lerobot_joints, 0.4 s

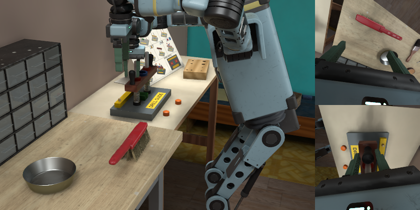R joints 104 16 -83 97 85 -96 169, 456 -21 203, 0 0 -100, 100 2 0, 40. L joints 9 123 22 101 123 -91 21, 408 438 405, 0 0 -100, 0 100 0, 110. Torso joints 455. Base. Camera 181 1633 786, 9 -91 -40, -100 -10 0
{"right_j1.pos": 104.5, "right_j2.pos": 16.3, "right_j3.pos": -82.6, "right_j4.pos": 96.9, "right_j5.pos": 84.8, "right_j6.pos": -96.1, "right_j7.pos": 168.6, "right_grip.pos": 36, "left_j1.pos": 8.7, "left_j2.pos": 122.6, "left_j3.pos": 22.3, "left_j4.pos": 101.2, "left_j5.pos": 122.8, "left_j6.pos": -90.9, "left_j7.pos": 21.5, "left_grip.pos": 100, "t1.pos": 454.8, "forward.pos": 0.0, "left.pos": 0.0, "turn_left.pos": 0.0}

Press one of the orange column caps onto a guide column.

{"right_j1.pos": 108.7, "right_j2.pos": 20.0, "right_j3.pos": -78.7, "right_j4.pos": 102.9, "right_j5.pos": 90.9, "right_j6.pos": -99.3, "right_j7.pos": 163.8, "right_grip.pos": 36, "left_j1.pos": 8.5, "left_j2.pos": 122.7, "left_j3.pos": 22.2, "left_j4.pos": 101.3, "left_j5.pos": 122.8, "left_j6.pos": -90.8, "left_j7.pos": 21.6, "left_grip.pos": 100, "t1.pos": 455.6, "forward.pos": -0.1, "left.pos": -0.1, "turn_left.pos": 0.0}
